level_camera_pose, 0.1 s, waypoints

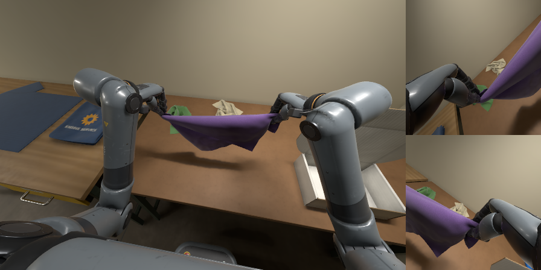R 233 332 363, -16 96 21, 0 -21 98, 0, tips 15 39 124, 24 51 125, 6 49 125, -13 48 121. L -148 336 415, 10 97 22, -39 24 -89, 0, tips 18 -37 125, 24 -51 125, 6 -51 126, -13 -47 121. Base. Head 9 49. Camera 625, 0 75 66, 100 0 0
R558583341484596521500479598000t500500500i500500500m500500500r500500500 L463584354510597522461524411000t500500500i500500500m500500500r500500500 B500500500 E500500

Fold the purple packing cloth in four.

R559587354482596521501479598000t505533485i498480491m500490495 L466588367510597523461525411001t503467485i499518492m500511494r500499500 E503500
